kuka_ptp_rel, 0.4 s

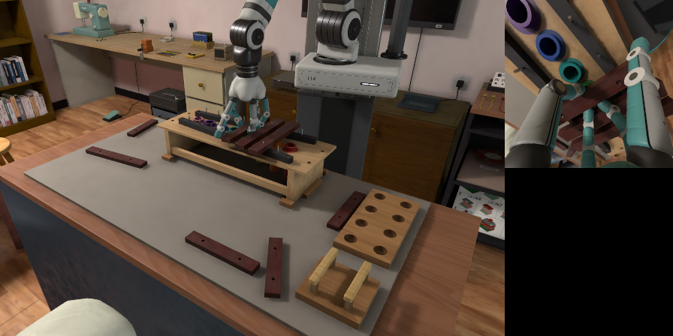R joints 25 16 127 0 36 -100, 431 -170 153, 0 0 -100, 24 97 0, 30, tips 0 -24 147, 95 -31 143, 14 18 146, -14 18 146, -96 -31 142. Torso joints 711. Base. Camera 1327 190 571, -81 -31 -50, -36 93 0

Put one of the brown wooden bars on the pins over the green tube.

PTP_REL {A1 0.20, A2 -0.05, A3 0.03, A4 0.00, A5 0.02, A6 -0.21}
GRIP(32.4)
SET_thumb({thumb_x 0.0, thumb_y -11.2, thumb_z 4.7})
SET_index({index_x -3.7, index_y 1.5, index_z 3.6})
SET_middle({middle_x 0.9, middle_y 8.0, middle_z 2.8})
SET_ring({ring_x 0.2, ring_y 6.5, ring_z 2.1})
